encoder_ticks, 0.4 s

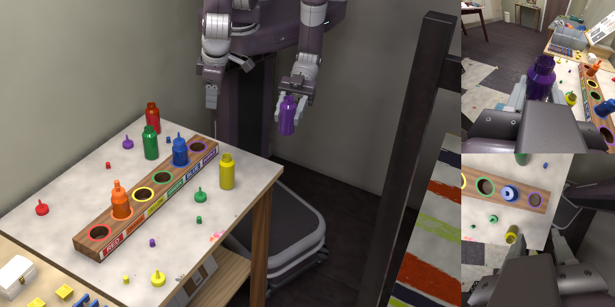R joints 50 -5 50 119 -14 24 98, 173 -359 233, -16 4 -99, -70 70 14, 50. L joints -56 56 22 107 -2 -80 0, 347 -248 215, 51 -82 -26, -85 -53 0, 41. Torso joints 836. Base. Camera 1171 -1065 997, -62 48 -62, 61 79 0
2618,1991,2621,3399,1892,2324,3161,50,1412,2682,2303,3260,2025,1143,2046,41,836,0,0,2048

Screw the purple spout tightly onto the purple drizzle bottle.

2930,2109,2616,3360,1851,2216,2820,50,1412,2682,2304,3260,2026,1143,2046,33,836,0,0,2048
